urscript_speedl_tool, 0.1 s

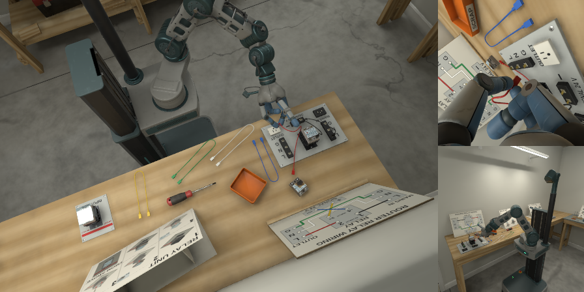R 151 1028 509, 24 67 -71, 88 15 44, 0, tips 0 -8 158, -24 0 99, 0 11 156, -126 0 136. Base. Camera 1996, -7 92 38, 100 7 0

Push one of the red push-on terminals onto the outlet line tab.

speedl(in_tool([-0.140, 0.020, 0.195, 0.43, 0.31, 0.47]), a=5)
rq_move(255)
set_thumb([0.000, 0.000, 0.000])
set_index([0.000, 0.000, 0.000])
set_middle([0.000, 0.000, 0.000])
set_ring([0.000, 0.000, 0.000])
set_base([0.000, 0.000, 0.00])
